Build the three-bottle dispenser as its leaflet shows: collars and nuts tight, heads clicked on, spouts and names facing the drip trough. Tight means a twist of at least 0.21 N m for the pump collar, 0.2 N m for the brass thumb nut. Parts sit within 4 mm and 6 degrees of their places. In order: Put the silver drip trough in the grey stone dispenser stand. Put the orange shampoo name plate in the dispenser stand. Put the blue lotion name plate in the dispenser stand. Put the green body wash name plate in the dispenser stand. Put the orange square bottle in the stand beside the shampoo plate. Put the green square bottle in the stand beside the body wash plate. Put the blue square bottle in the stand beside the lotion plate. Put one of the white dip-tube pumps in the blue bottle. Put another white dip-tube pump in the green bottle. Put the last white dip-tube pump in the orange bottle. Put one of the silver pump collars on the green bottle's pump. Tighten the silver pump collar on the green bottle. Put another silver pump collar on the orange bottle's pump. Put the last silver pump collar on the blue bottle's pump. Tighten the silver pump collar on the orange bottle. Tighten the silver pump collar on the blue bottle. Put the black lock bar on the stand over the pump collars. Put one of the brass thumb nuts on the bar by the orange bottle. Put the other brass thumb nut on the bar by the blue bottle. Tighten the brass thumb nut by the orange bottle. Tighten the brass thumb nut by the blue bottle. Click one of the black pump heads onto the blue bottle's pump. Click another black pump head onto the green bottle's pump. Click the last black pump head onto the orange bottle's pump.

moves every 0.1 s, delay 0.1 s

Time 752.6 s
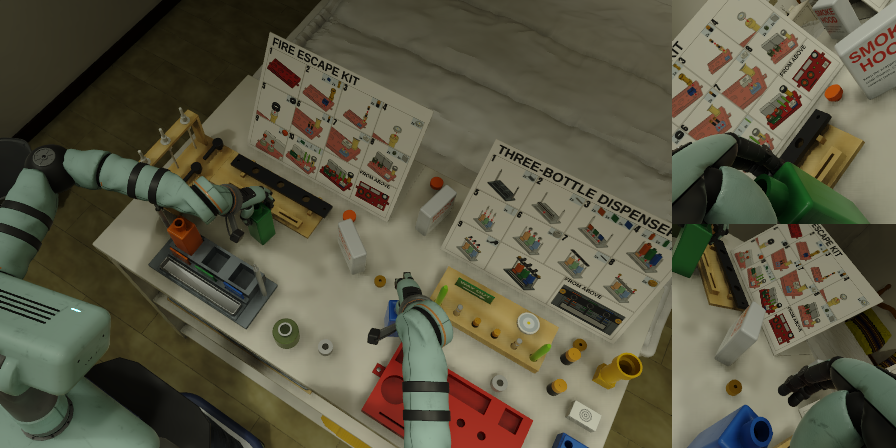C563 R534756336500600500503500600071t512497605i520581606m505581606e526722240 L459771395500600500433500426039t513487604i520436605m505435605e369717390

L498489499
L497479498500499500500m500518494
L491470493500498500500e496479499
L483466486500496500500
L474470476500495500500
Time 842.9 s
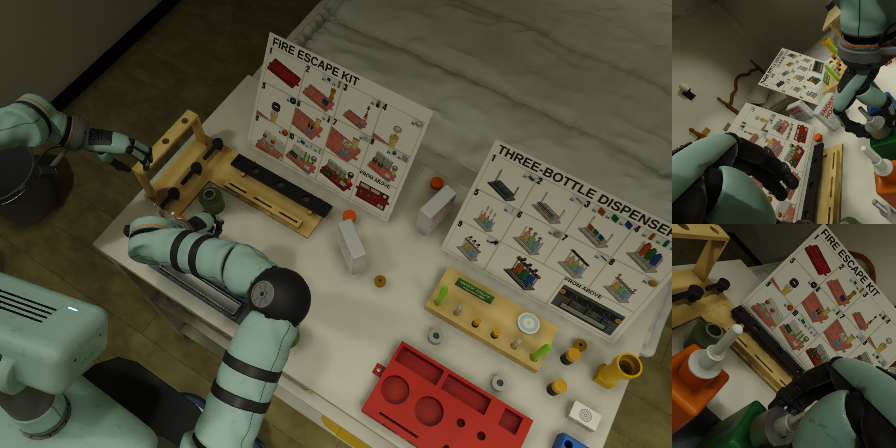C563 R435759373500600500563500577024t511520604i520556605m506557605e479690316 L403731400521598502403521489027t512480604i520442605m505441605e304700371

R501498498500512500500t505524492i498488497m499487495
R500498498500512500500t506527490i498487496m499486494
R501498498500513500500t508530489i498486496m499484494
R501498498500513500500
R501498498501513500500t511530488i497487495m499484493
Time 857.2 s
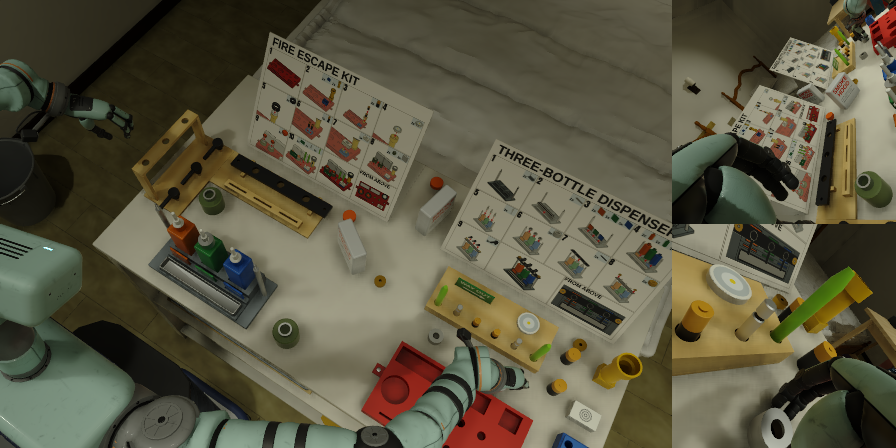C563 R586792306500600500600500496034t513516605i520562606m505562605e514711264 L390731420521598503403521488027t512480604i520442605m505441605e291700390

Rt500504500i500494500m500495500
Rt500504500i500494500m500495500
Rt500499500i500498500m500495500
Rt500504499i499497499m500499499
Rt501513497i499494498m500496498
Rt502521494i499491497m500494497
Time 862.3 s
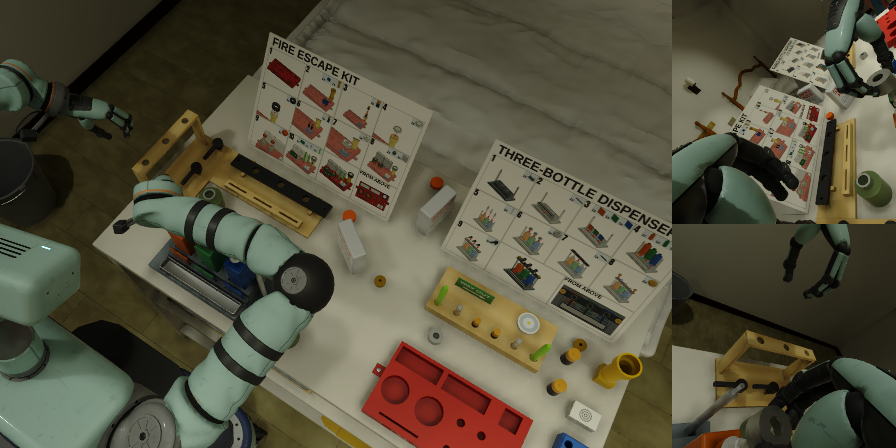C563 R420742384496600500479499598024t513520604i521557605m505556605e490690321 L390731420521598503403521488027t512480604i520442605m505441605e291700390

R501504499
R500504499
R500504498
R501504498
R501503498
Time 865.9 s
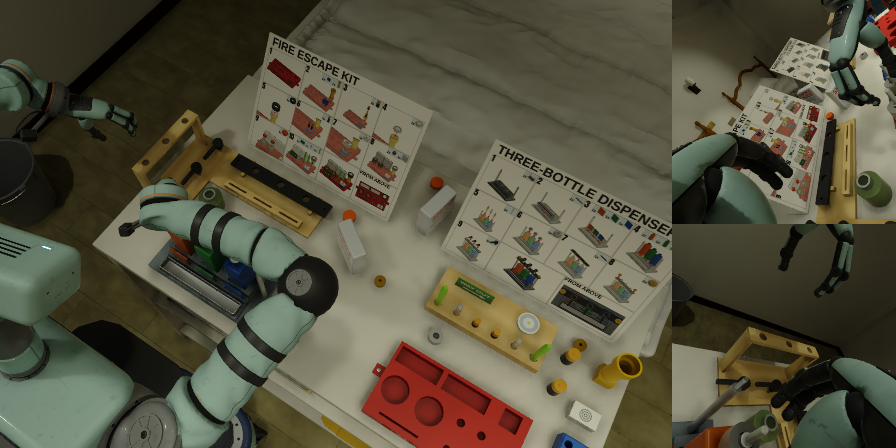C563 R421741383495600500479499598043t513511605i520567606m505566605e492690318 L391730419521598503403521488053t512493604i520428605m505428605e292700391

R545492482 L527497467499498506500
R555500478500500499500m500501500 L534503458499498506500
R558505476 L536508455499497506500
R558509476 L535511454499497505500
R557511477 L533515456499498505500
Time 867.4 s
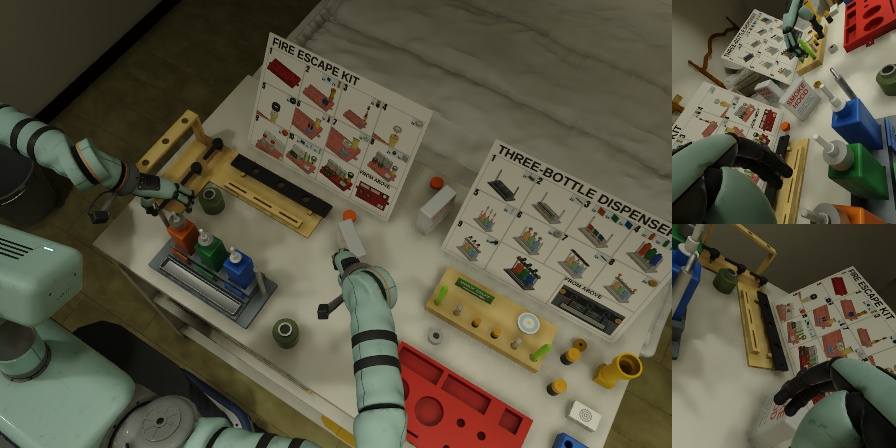C563 R512758348497600500479499598046t512510605i520569606m505569605e511703253 L419743383500600500402500479053t512493604i520428605m505428605e329703409

R554521478500500498500
R553522479
R552524479
R550526480
R545527482500500498500
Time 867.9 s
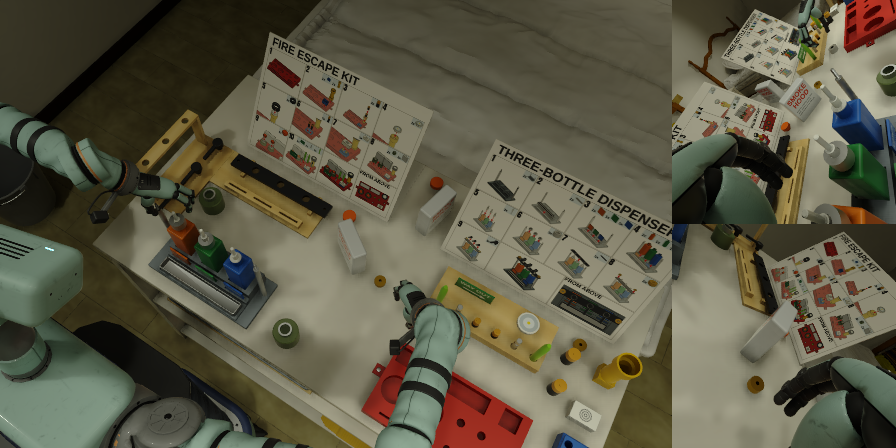C563 R539770337498600501479499598046t512510605i520569606m505569605e512708253 L419743383500600500402500479053t512493604i520428605m505428605e329703409

R533526487
R520523491499500498500
R509512496e502515508
R501502499e501510503
Re500505501
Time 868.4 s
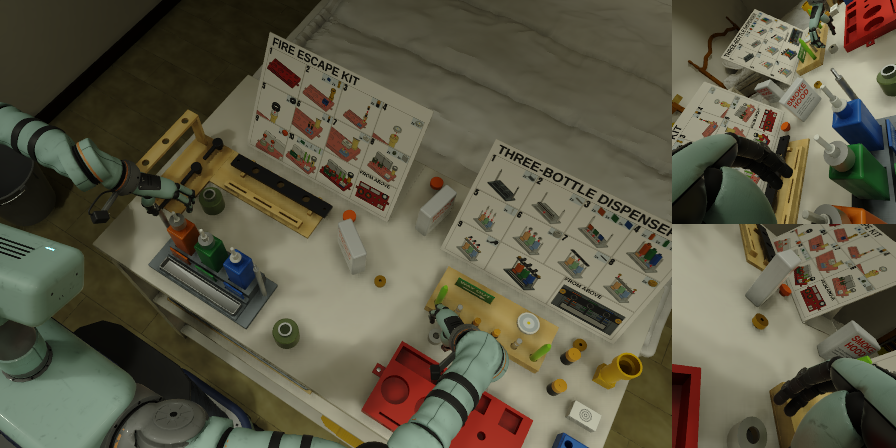C563 R556783330499600500479500598046t512510605i520569606m505569605e514719259 L420743383500600500402500479053t512493604i520428605m505428605e329703409

hold
hold
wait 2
R498498500
R498498501
hold
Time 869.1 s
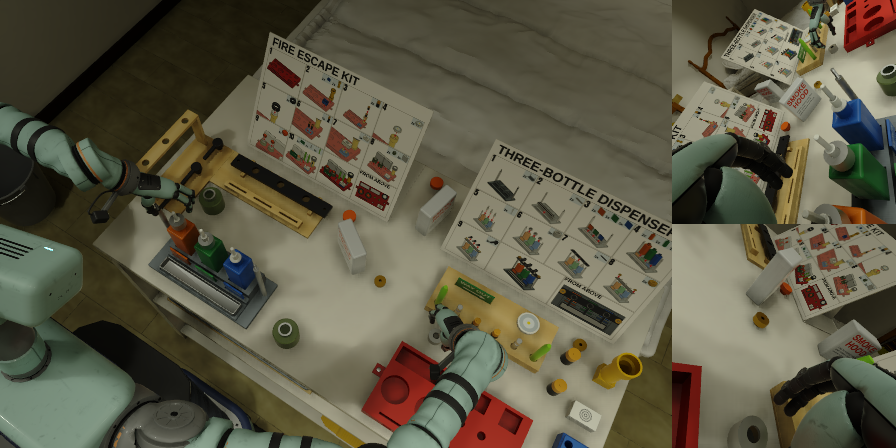C563 R556783330500600500479500598046t512510605i520569606m505569605e514719259 L419743383500600500402500479053t512493604i520428605m505428605e329703409

hold
hold
R498505500t500503500i500499500m500499500
R497512501t501507500i500497500m500497500
R497514501t500501500i500499500m500499500e500516503
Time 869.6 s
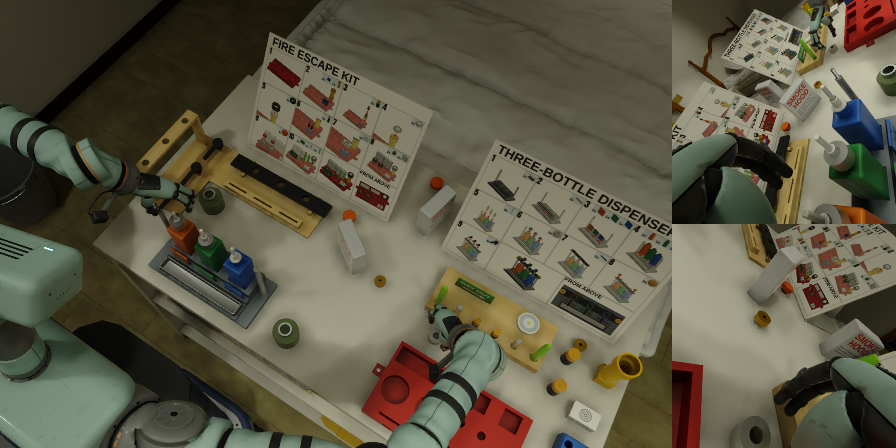C563 R556786331500600500479500598045t513511605i520568606m505568605e514720259 L419743383500600500402500479053t512493604i520428605m505428605e329703409

R498513501e499518502
R499511500e499513503
R498507500t500498500e500510503
R498502500
hold
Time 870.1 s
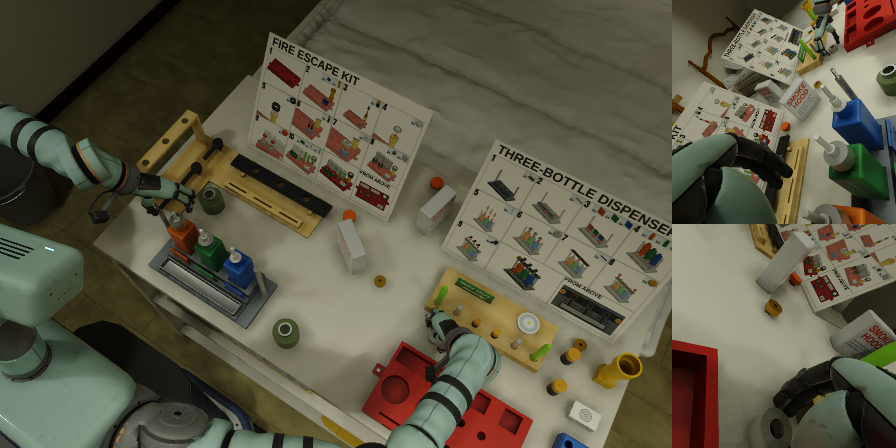C563 R555792331499600500479500598043t513512605i520568606m505567605e514727260 L419743383500600500402500479053t512493604i520428605m505428605e329703409

R499498499
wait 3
Rt500505500i500495500m500495500
R498498500501500499500
Rt500505500i500495500m500495500
Rt500505500i500494500m500495500
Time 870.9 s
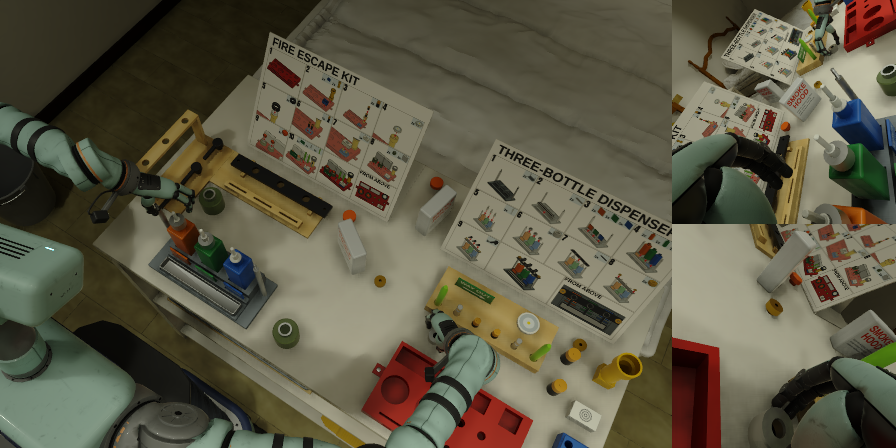C563 R555793331500600501479499598035t513515605i520563606m505563605e514727259 L419743383500600500402500479053t512493604i520428605m505428605e329703409

R499498500t500504500i500494500m500495500
Rt500504500i500494500m500495500
Rt500505500i500493500m500495500
Rt500501500i500498500m501500500
Rt501509498i499495499m500497499
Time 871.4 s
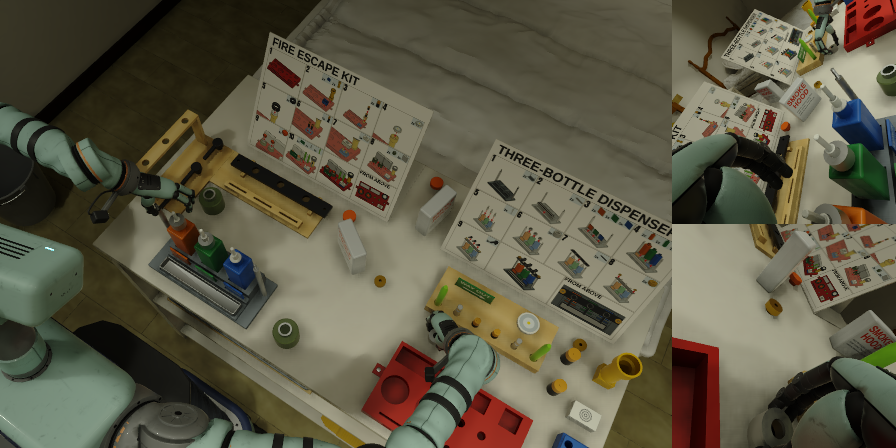C563 R555792331500600501479499598027t513518605i520557606m505558606e514727259 L419743383500600500402500479053t512493604i520428605m505428605e329703409

Rt501517495i499492497m500494497
Rt502522493i499489496m499491496
Rt502520494
R498495500500499500500t502521494i498488497m500490497
R493483501500495500500t502520494
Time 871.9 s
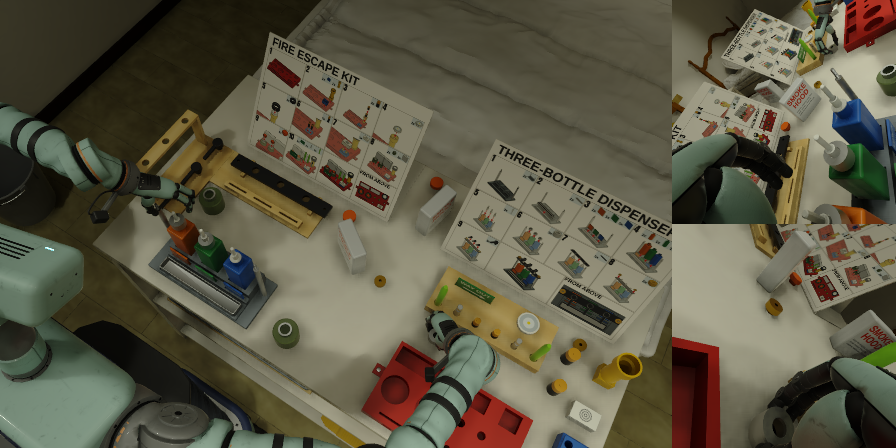C563 R555792331500600501479499598024t513520604i521557605m505557605e514727259 L419743383500600500402500479053t512493604i520428605m505428605e329703409

R486469503500490500500
R472461507500483500500
R458458512500477500500
R450460514500477500500
R446462515500479500500
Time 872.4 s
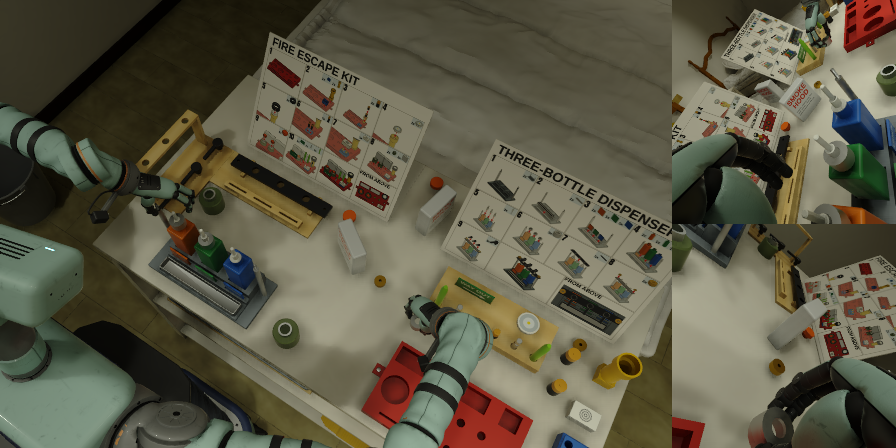C563 R541775336501600501451500587024t513520604i520556606m505557605e514720257 L419743383500600500402500479053t512493604i520428605m505428605e329703409

R444465516500480501500e500486506
R443467516500481501500
R441468516500483501500
R441470517500483501500
R441471517500483501500
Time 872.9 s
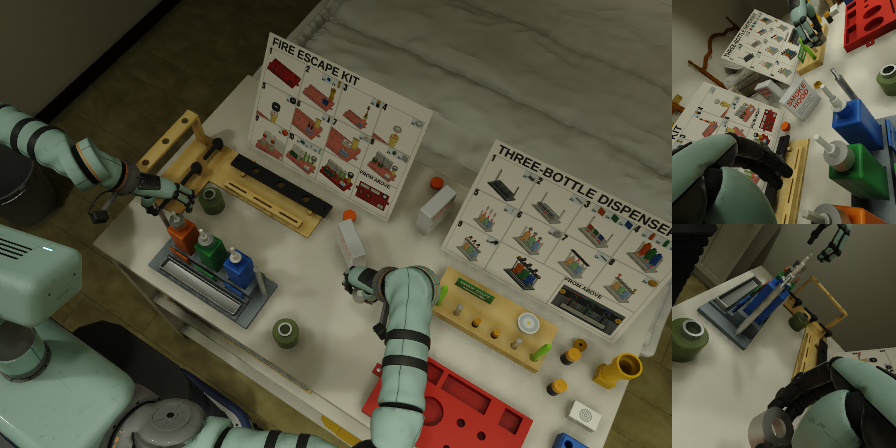C563 R507756346501600501422500563024t513520604i520556606m505557605e514712261 L419743383500600500402500479053t512493604i520428605m505428605e329703409

R440472517500483501500
R440473517500482501500
R439475517500481501500
R438477517500481501500e496496548
R439480517500479501500
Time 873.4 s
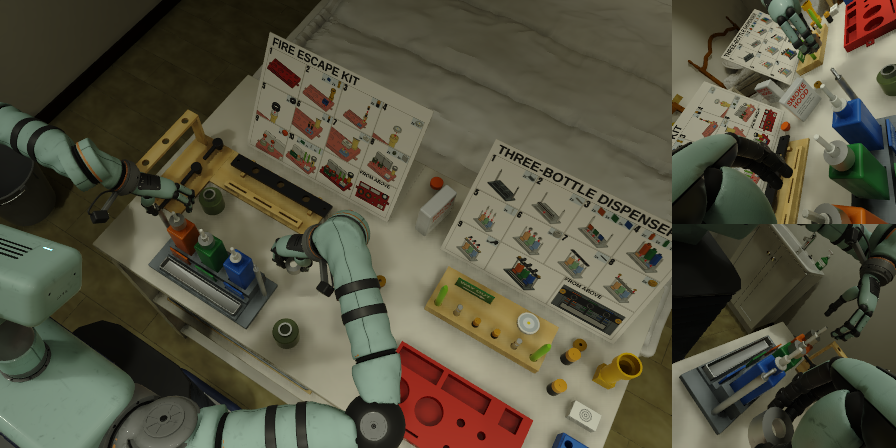C563 R478744354500600501407500536024t513520604i520556606m505557605e514712276 L419743383500600500402500479053t512493604i520428605m505428605e329703409

R441485517500476501500
R445491515500474501500
R461500510500478501500
R478506505500484500500
R490505501501491500500
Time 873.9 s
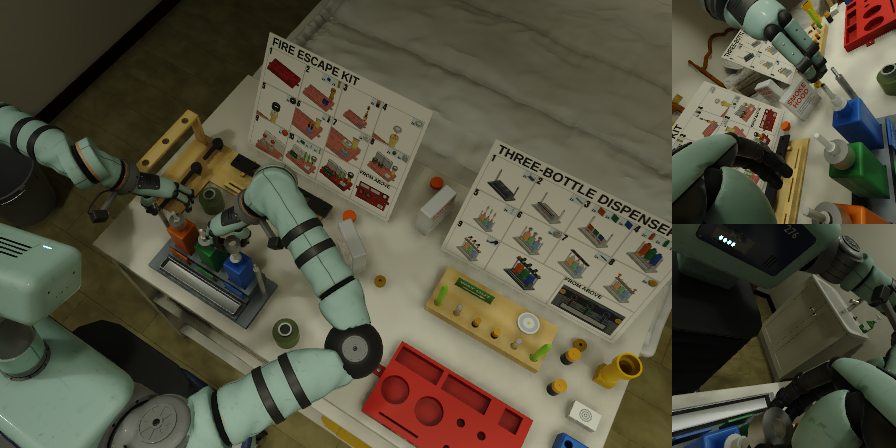C563 R450740363500600500400500491024t513520604i520556606m505557605e507712305 L419743383500600500402500479053t512493604i520428605m505428605e329703409

R498501499501497501500
hold
Rt503521494i498488496
hold
hold
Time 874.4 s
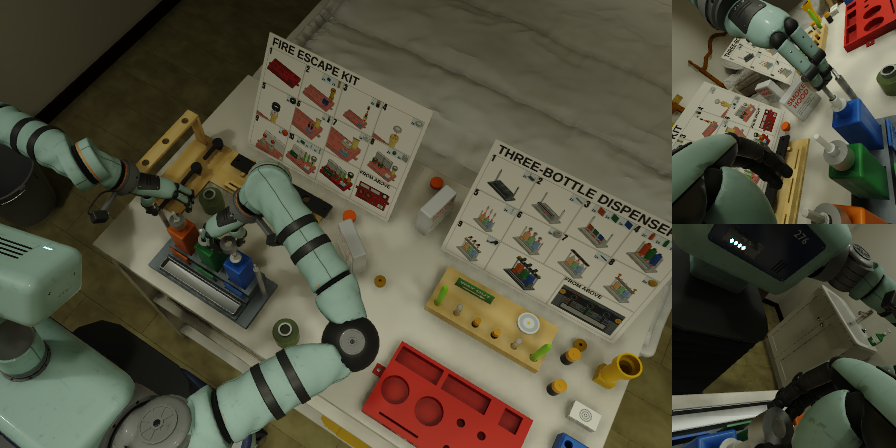C563 R450741363499600500401499488024t513520604i520556606m505557605e506713306 L419743383500600500402500479053t512493604i520428605m505428605e329703409

hold
R500499498
hold
hold
hold
R500499500
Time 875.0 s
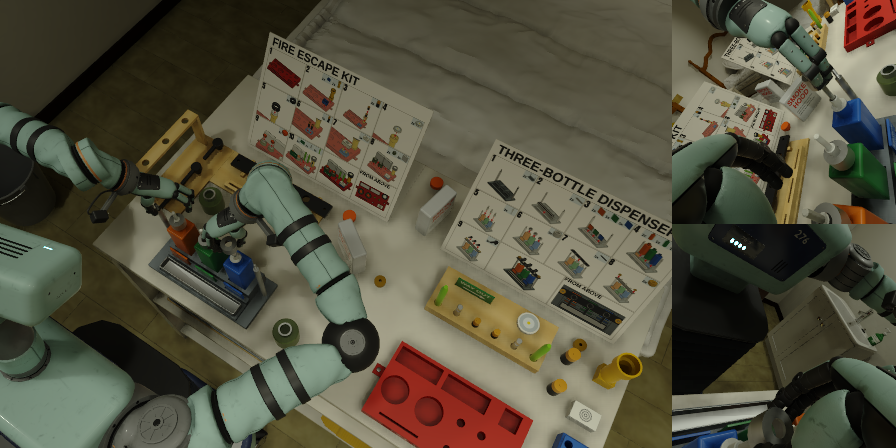C563 R450741363499600500401499488024t513520604i520556606m505557605e506713306 L419743383500600500402500479053t512493604i520428605m505428605e329703409

R501500500
R501502500
R501503499
R500504499
R499504499
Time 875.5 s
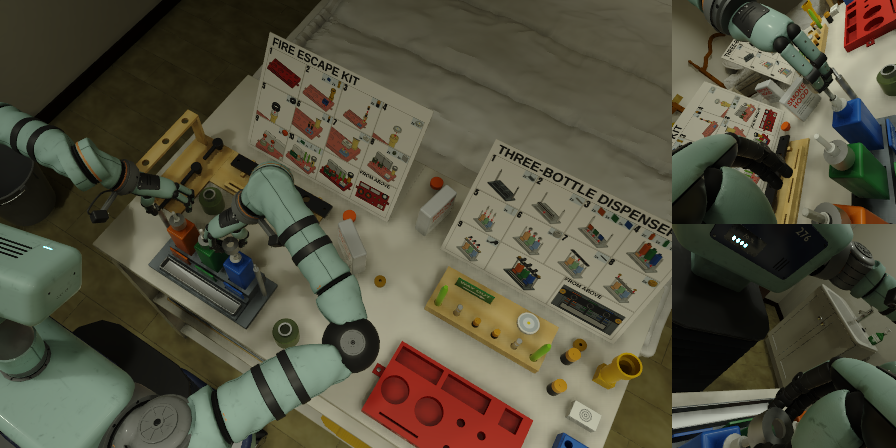C563 R451743363499600500401499488024t513520604i520556606m505557605e506714306 L419743383500600500402500479053t512493604i520428605m505428605e329703409

R499504499
R499504499
R500504499
R500503499
R500503499
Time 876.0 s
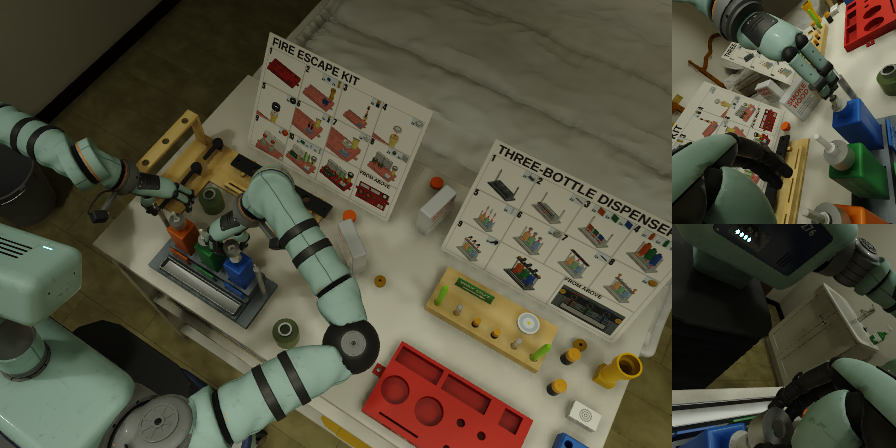C563 R451746363499600500401499488024t513520604i520556606m505557605e507716306 L419743383500600500402500479053t512493604i520428605m505428605e329703409

R499504499
R499504499
R500504499
R500504499
R499504499
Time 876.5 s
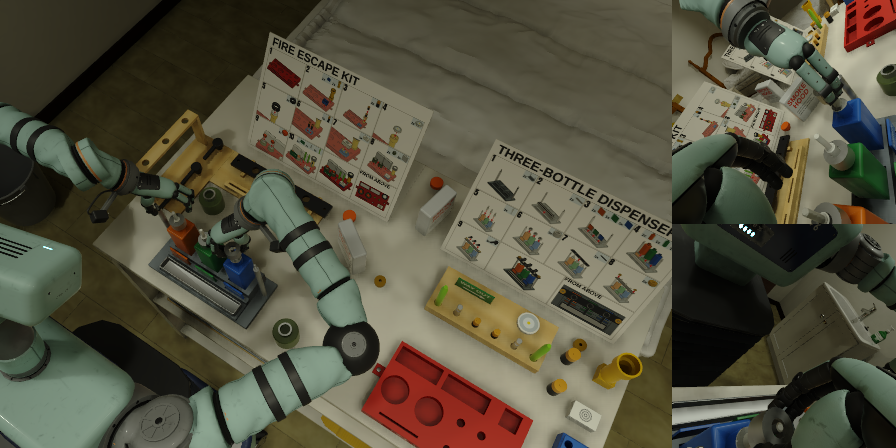C563 R451749363499600500401499488024t513520604i520556606m505557605e507718306 L419743383500600500402500479053t512493604i520428605m505428605e329703409

R499504499
R500504499
R500504498
R499504498
R499504499
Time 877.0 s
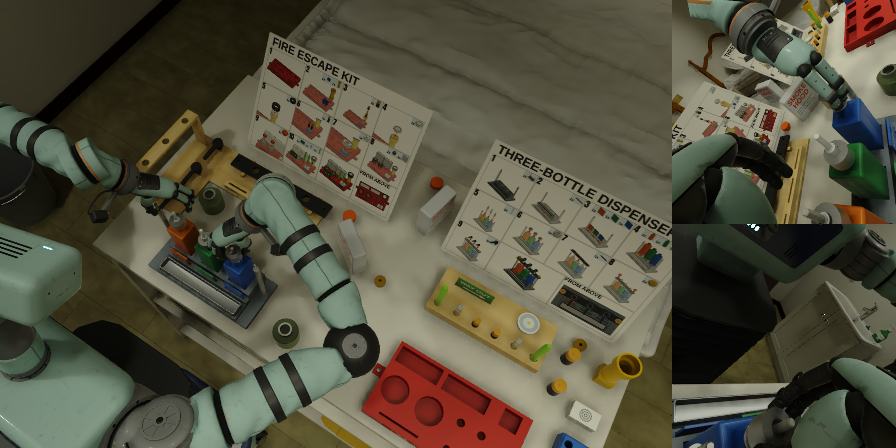C563 R450752363499600500401499488024t513520604i520556606m505557605e507720305 L419743383500600500402500479053t512493604i520428605m505428605e329703409

R500504499
R500503499
R499503499
R499504499
R500504499
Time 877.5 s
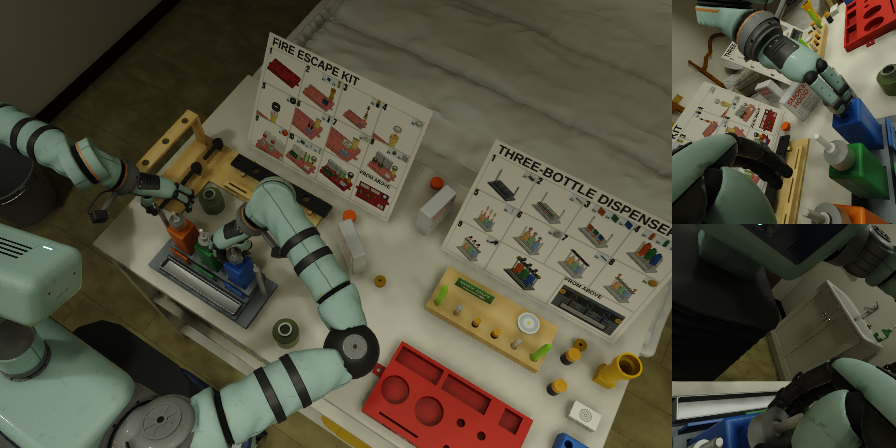C563 R450755363499600500401499488024t513520604i520556606m505557605e507722305 L419743383500600500402500479053t512493604i520428605m505428605e329703409

R500503499
hold
hold
L499506500t500496500i500503500m500503500
L499513500499500500500i500501500m500501500
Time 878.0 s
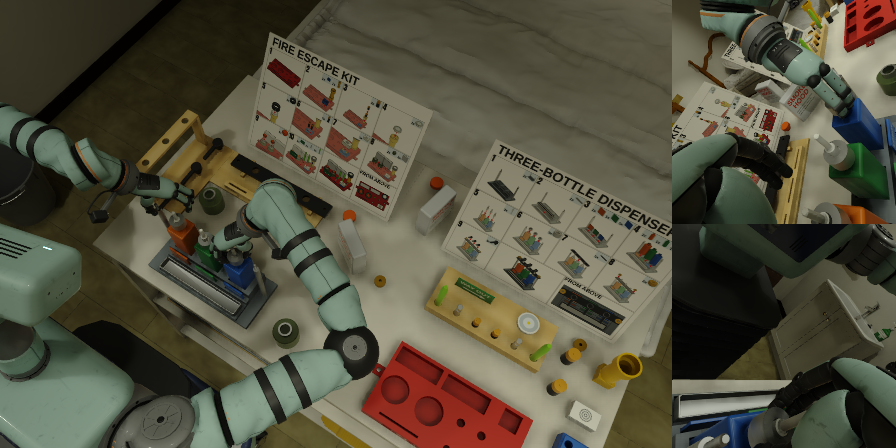C563 R451756363499600500401499488024t513520604i520556605m505557605e507723305 L419744383500600500402500479052t512493604i520428605m505428605e328704409

L499516500t501492500i500503500m500503499
L499517500t500499500i500501500m500501500
L499516499t500496500i500503500m500503500
L499514498t500502500m500502500
L500511498t500501500
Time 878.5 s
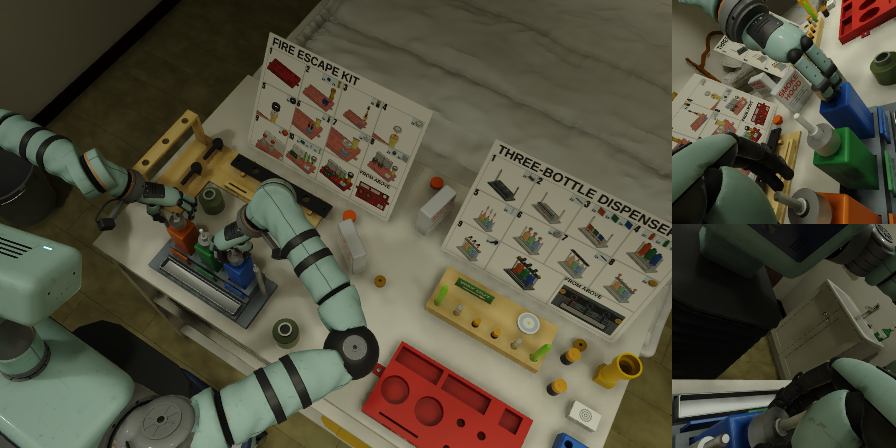C563 R451756363499600500401499488024t513520604i520556605m505557605e507723305 L419753383500600499402500479044t513487604i520431605m505432605e328709410

L500508499
hold
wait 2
Lt500495500i500505500m500505500
hold
Li500505500
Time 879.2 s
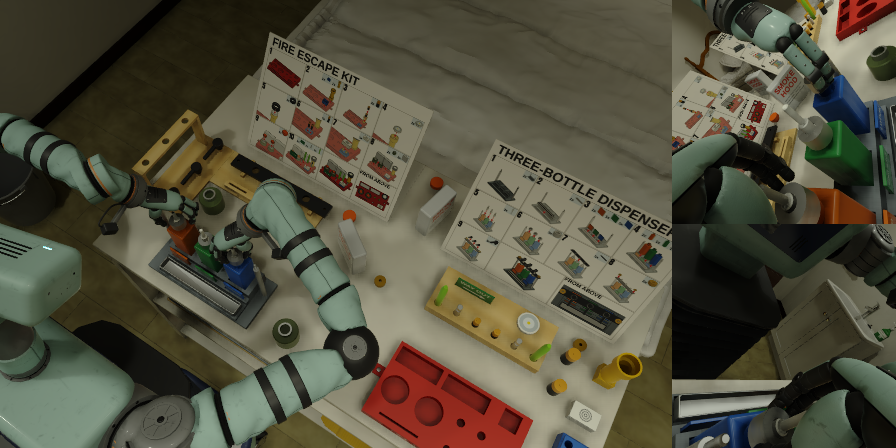C563 R451756363499600500401499488024t513520604i520556605m505557605e507723305 L419756383500600499402500479043t513488604i520433605m505433605e328712410

Lt500496500i500505500m500504500
Lt500497500i500505500m500504500
Lt500496500i500505500m500504500
Lt500496500i500505500m500504500
Lt500501500i500503500m500504500
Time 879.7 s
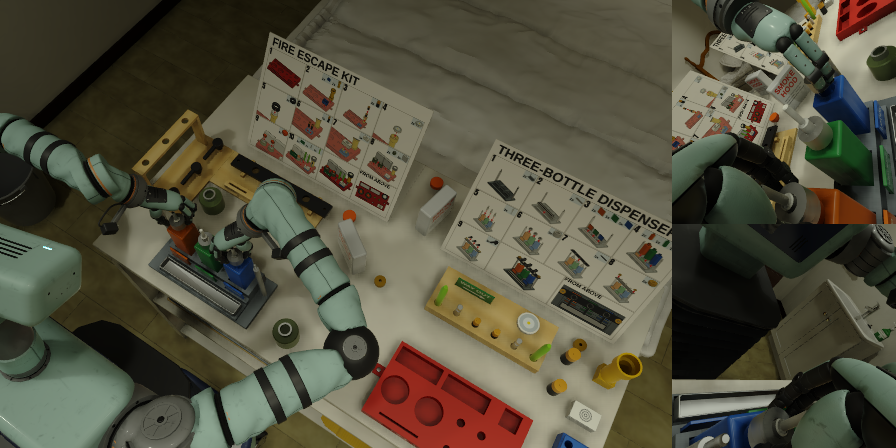C563 R451756363499600500401499488024t513520604i520556605m505557605e507723305 L419756383500600499402500479028t513482604i520441606m505441605e328712410

Lt500498500m500501500
Lt501489498i499505499m500504499
Lt502480495i499508498m500506498
Lt502479494i499509497m500508497
Lt501479494i499512497m500510496
R499499499500502500500 L500499499501501500500
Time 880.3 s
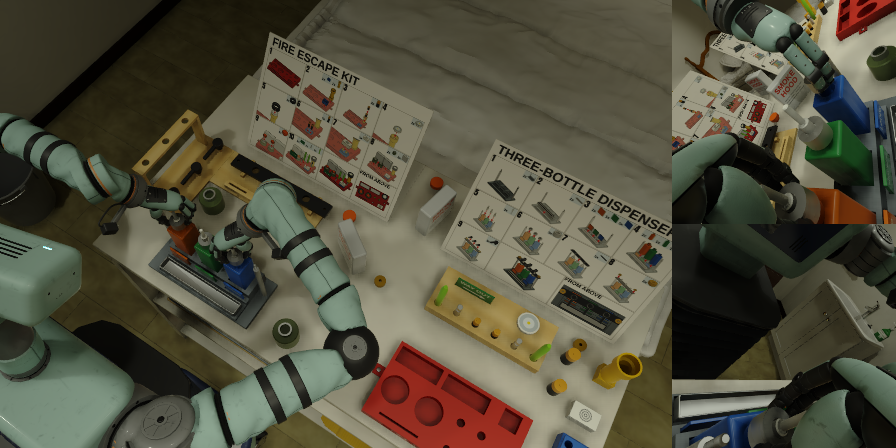C563 R451756363499600500401499488024t513520604i520556605m505557605e507723305 L419756383500600499402500479025t513480604i520442605m505442605e328712410

R499499499500513500500 L500499499501508500500
R500499499500526499500 L500499499500517500500i498511497
R501499499499539499500 L500499499500526500500
R501499499500549500500 L500499499500532500500
R500499499501554500500 L500499499500535500500
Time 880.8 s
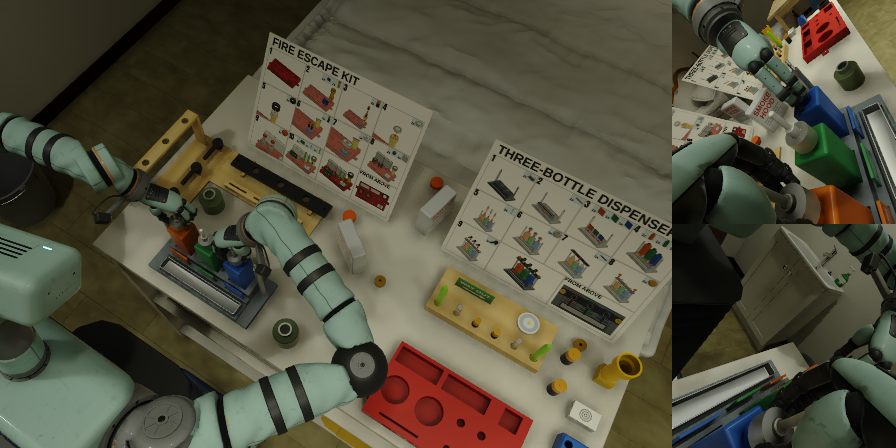C563 R451756363501600499406501535024t513520604i520556605m505557605e510721298 L419756383500600500401500510025t513480604i520443606m505443605e327713410

R500500499501554500500 L500499499500535500500
R500500499500554500500 L500499499501535500500
R500499499500554500500 L500499499501536500500
R500499499501554500500 L500499499500536500500
R500500499501555500500 L500499499500535501500
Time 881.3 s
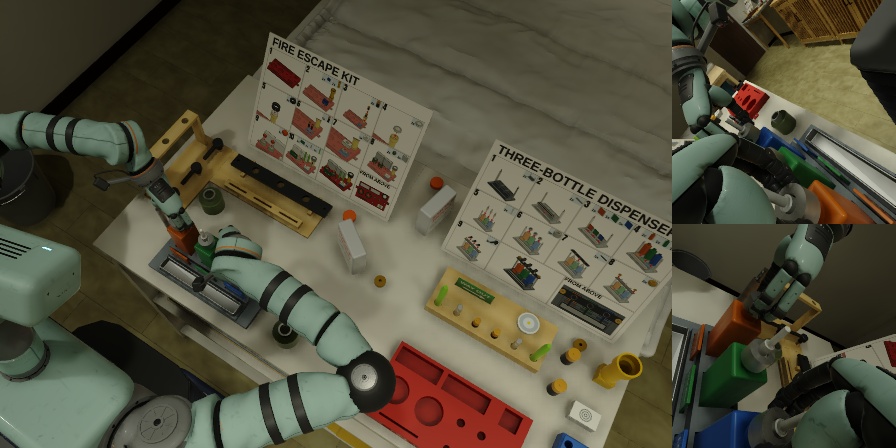C563 R451756363500600499492501600024t513520604i520556605m505557605e511709293 L419756383500600500434500575025t513480604i520443606m505443605e334721411

R500499499500555500500 L499499499501535501500
R500499499500553499500 L499499499501534500500
R500499499500544498500 L500499499500528500500
R500499499500533498500 L500499499500521500500
R500499498500518498500 L500499498501512500500
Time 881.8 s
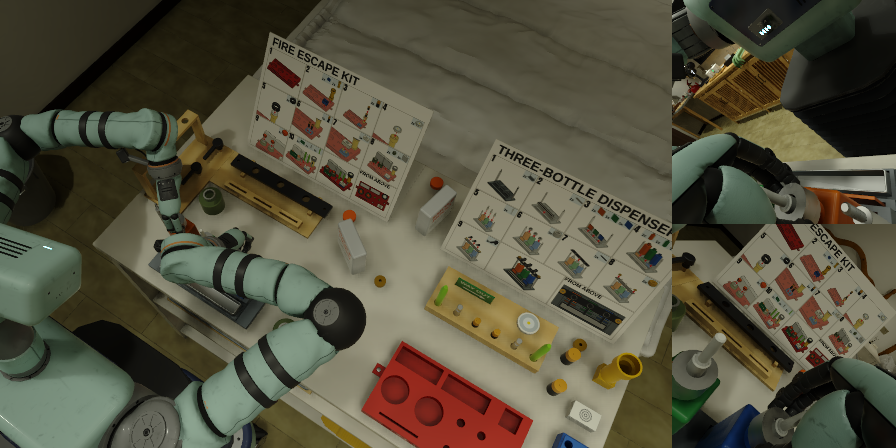C563 R451756363499600500568501574024t513520604i520556605m505557605e500696310 L419756383500600499481501598025t513480604i520443606m505443605e345722411

R500498498500506499500
hold
R500499499
Rt502516496i499491498m500493498 L499499499t501484496i499508498m500507498
Rt501506499i500497499m500498499 Lt500495499i500503499m500502499
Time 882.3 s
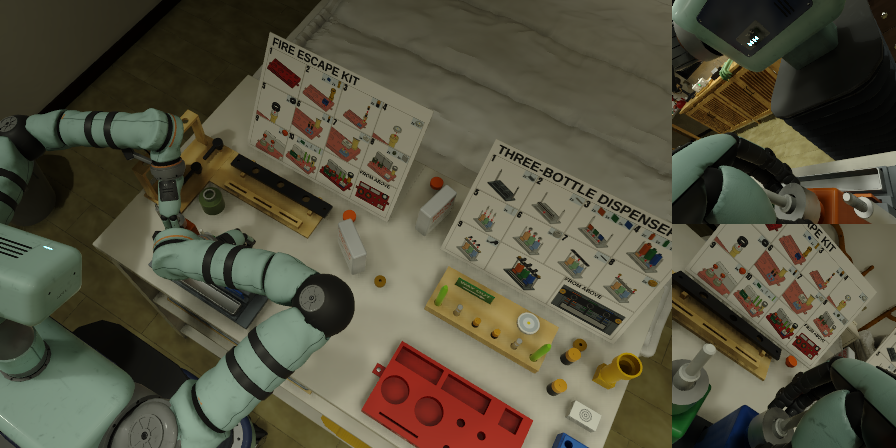C563 R451756363500600500575500566024t513520604i520556605m505557605e496691314 L419756383500600500488500599025t513480604i520443606m505443605e348722411

Rt500499500i500501500m500501500 L499499499500499501500t500501500i500499500m500499500
R500499499500499500500t500499500i499501500m500501500 L500499499t500501500i500499500m500499500
R500499499500497500500t500498500i499502500m500502500 L500499499500497500500t500501500i500498500m500498500
R499499499500488500500t500498500i500502500m500502500 L500499499500487499500t500502500i500497500m500498500
R498499499500478500500t500495500i500507500m500506500 L499499499500476500500t500504500i500493500m500495500
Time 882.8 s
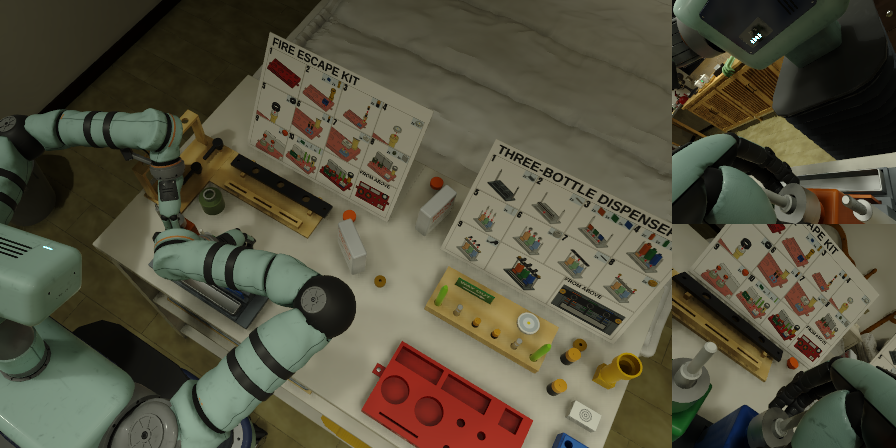C563 R451756363500600500569500572030t513517605i520559606m505559605e498693312 L419756383500600500478500598030t513483605i521441606m505440605e345722411

R499499499500468500500i500506500 L499499499500465500500i499495500
R499499499500460500500t500498500i500504500 L500498499500456500500t500502500
R500499499501456501500 L500498499500453500500
R500499498501455501500t500501500 L500498499501452499500
R501499498500455500500 L500498499500452499500
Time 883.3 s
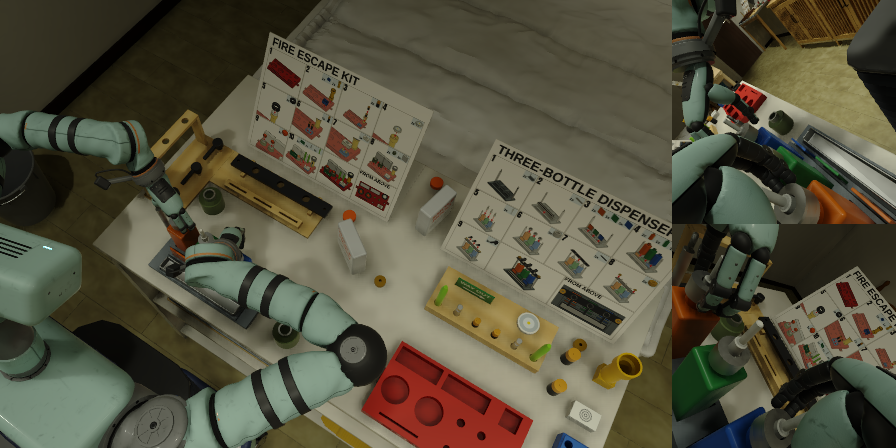C563 R450756363500600499501501600038t513514605i520564606m505564605e510708295 L419756383499600501414499551038t513486605i520436606m505436605e330718410

R500498499500455500500 L499498499500452499500
R500498500500455501500 L499499499500452499500
R500499500500455502500 L500499499500452499500
R500499500500455502500 L500498499500451499500
R499499500500456501500 L500498499501451500500
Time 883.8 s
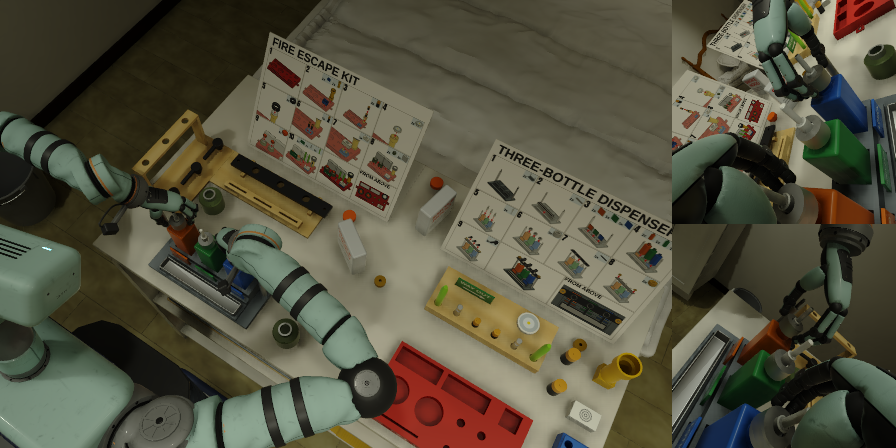C563 R451756363501600499431501572038t513514605i520564606m505564605e512714289 L419756383499600499404499471038t513486605i520436606m505436605e329710410

R499499499500456500500 L500498499501451500500
R499498499500456500500 L500498499501453500500
R499498499500463500500 L499497500501461500500
R499498499500473500500 L499497500502471501500
R499499499500486500500 L499498499501484501500
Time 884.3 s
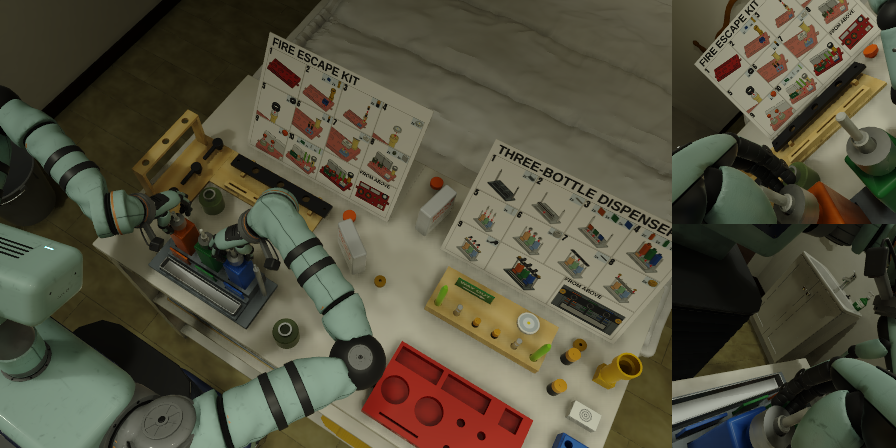C563 R451756363500600500400500499038t513514605i520564606m505564605e508721303 L419756383501600500461500408038t513486605i520436606m505436605e353693406

hold
hold
R498498500500500499500
hold
Rt500503500i500496500m500497500 Lt500496500i500503500m500502500
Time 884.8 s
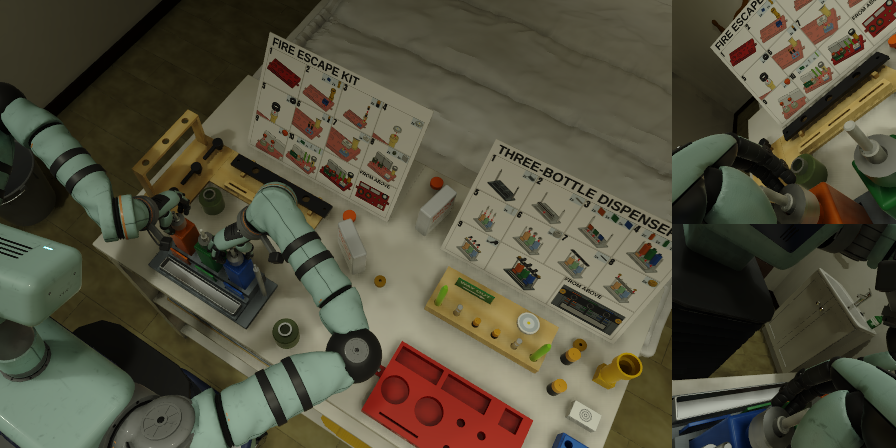C563 R451756363500600500400500496038t513514605i520564606m505564605e508721304 L419756383500600500465500406038t513486605i520436606m505436605e354692405

Rt500505500i500494500m500495500 Lt500494500i500505500m500505500
Rt500506500i500494500m500495500 L498499500t500494500i500506500
Rt500505500i500494500m500495500 Lt500495500i500506500m500505500
Rt500505500i500498500m500495500 Lt500501500i500506500m500505500
Rt500500499m500495500 Lt500497499i500502499m500501499
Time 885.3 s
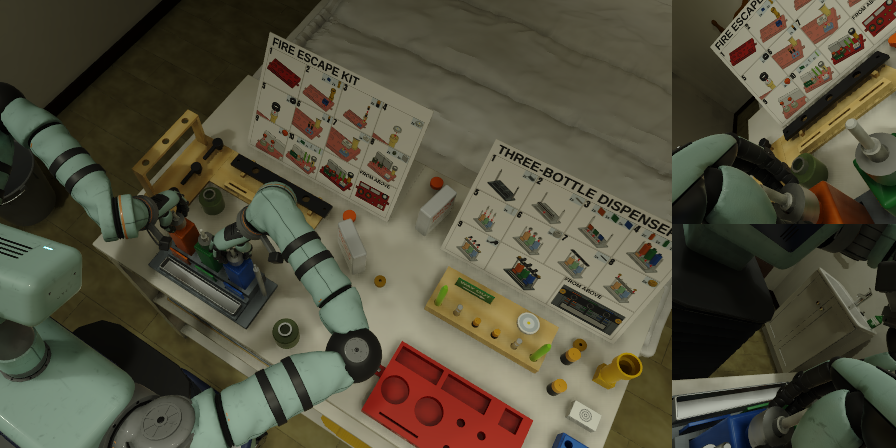C563 R451756363500600500400500496027t513518605i521558606m505558605e508721304 L419756384500600500465500406028t513482605i520442606m505441605e354692406

R499499499500502500500t500505499i499496499m500499499 L500499499500502500500t501488497i500505498m500504498
R499499499500513500500t501513497i499492498m500496498 L500499499500513500500t502479494i499507497m500506497
R500499500500526500500t501518496i499491498m500495498 L499498499500527500500t502478494i499509498m500508498
R499499500500539500500t502517496i499491498m500493498 L499499499500541500500t501480494
R499499499500549500500t503518495i498490497m499492497 L499499499500551500500
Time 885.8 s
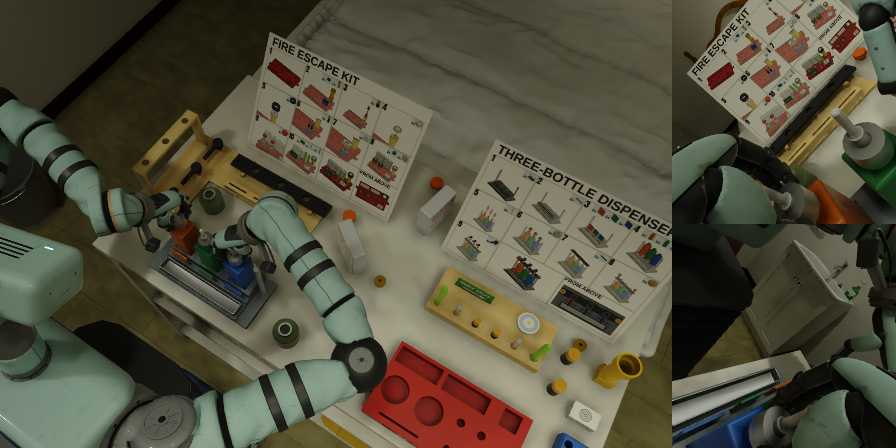C563 R451756363500600500403500524025t511520604i521557606m506558605e509721300 L419756383499600499440499420025t514479604i520442605m505441605e348697408

R499499499501553500500t504520494i498489497m499491497 L498499499500555500500i499511497m499509497
R500499499501554500500t504521494i498488497 L499499499500557500500
R500499499500554500500 L500499500499558499500
R499499499500553500500 L500499501499557499500
R499499499501554500500 L500499500499556499500
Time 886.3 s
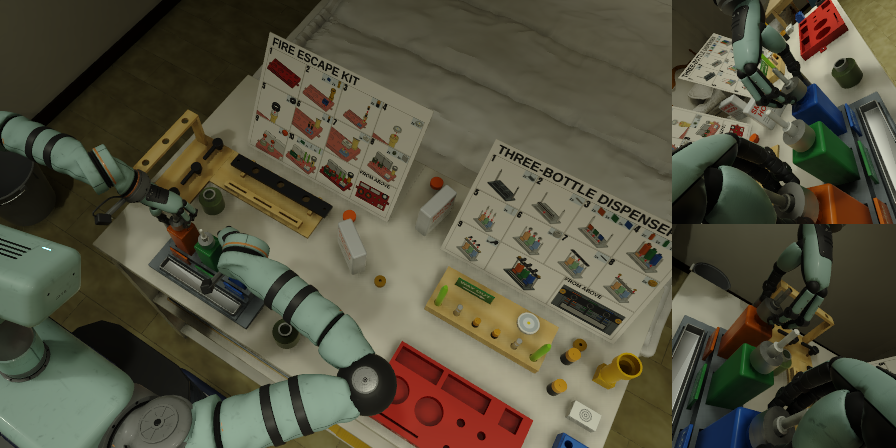C563 R451757363500600499469501595025t512520604i521557606m505557605e512711290 L419756383498600501401498514025t514479604i521442605m505442605e327712410

R499499500501554500500 L500499499499556500500
R499499500501554499500 L500499499499557500500
R499498499500553499500 L500499498499556500500
R499498499500544499500 L500498498499546501500
R500498499500533498500 L500498498500534501500
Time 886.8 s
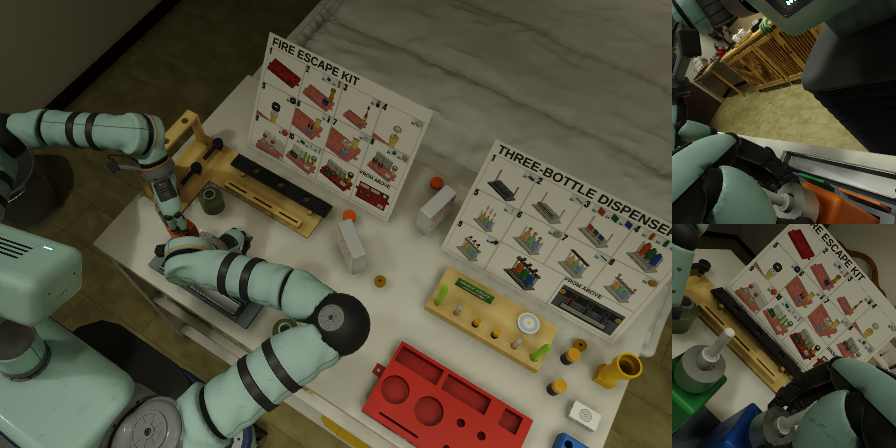C563 R450757363498600500563501578025t511520604i521557606m505557605e502697308 L419757383500600500463500593025t514479604i521443605m504442605e339721411

R500498499500518498500 L500498498500519500500
L500498498
Rt505515496i498491497m500494498
hold
Rt503511497i499493498m500496498 Lt500486496i498508498m501507498
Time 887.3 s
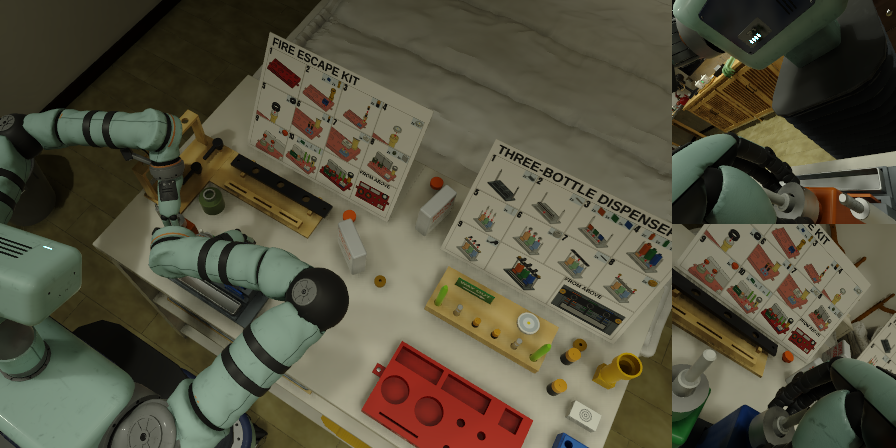C563 R451757363500600500579500561025t512520605i520557606m505557605e494689315 L419757383500600500486500599025t514479604i521443605m504442605e347721411

Rt500504500i500497500m500499500 Lt500495499i499503499m500502499
Rt498500500i501500500m500501500 Lt500501500i500499500m500499500
R499499498500499500500t499499500i500501500m500501500 L500499499500499500500t500501500
R499499498500497500500t499499500i500502500m500502500 L500499499500496500500t500501500i501498500m500498500
R500499499500487500500t500498500i500502500m500503500 L499498499501486500500t500502500i500497500m500497500
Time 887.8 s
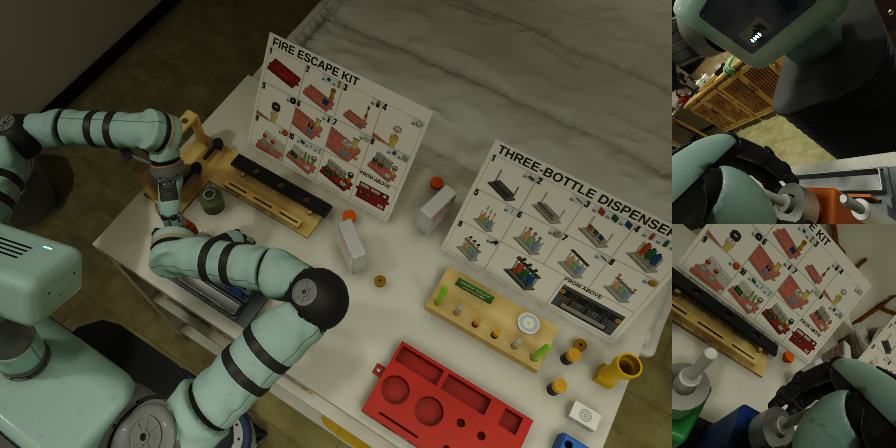C563 R450757363500600500578500563028t512518605i521559606m505559605e494689315 L419757383500600500484500599028t513481604i521441605m505440605e347721411

R500499500500474500500t500495500i500507500m500506500 L499498499501474500500t500504500i500495500m500495500
R500499499500461500500t500496500i500505500m500505500 L500499499500459500500t500504500
R500498498500452501500t501498500m500503500 L500499499500449500500m500498500
R500498498500447501500 L500498499500445499500i499499500
R500499498501446500500 L499498499500444499500
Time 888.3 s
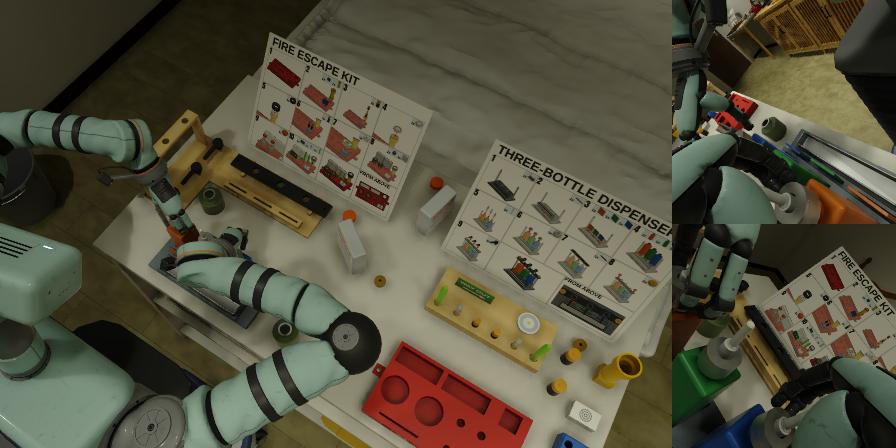C563 R450757363500600499523501597038t512514605i521565606m505564605e506702303 L419757383499600501424498565037t513485604i521436605m505435605e334719411

R500499499501446500500i499499500 L499498499500444499500t499500500m501500500
R501499500500447501500 L499499499500444499500
R501499500500447502500 L499499499500444499500
R500499501500446502500 L500498500500444499500
R499498500500446501500 L500498500501444499500
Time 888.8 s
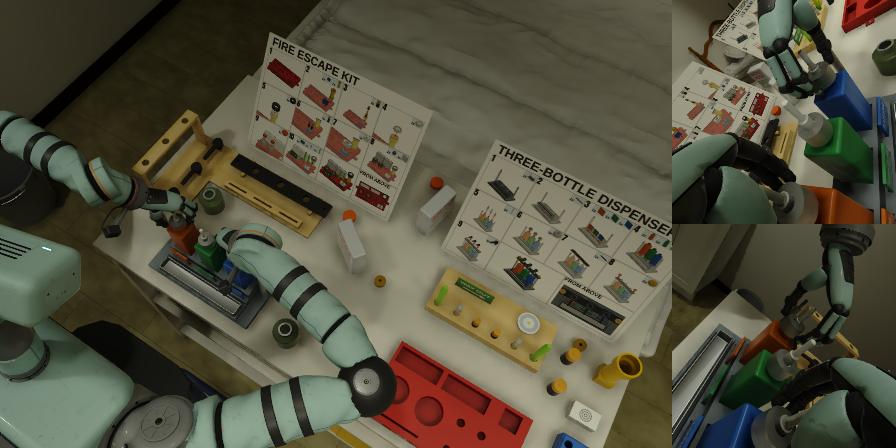C563 R451757363501600499428501570037t513514605i520564606m505564605e512713290 L418757383499600499407498464038t512485604i520436605m506435605e329708410

R499498499500448501500 L500498500501445500500
R498498499500457501500 L500497499502454500500
R498498499500468501500 L499497499502466500500
R498498499500482500500 L499497500502481501500
L499498499501494501500
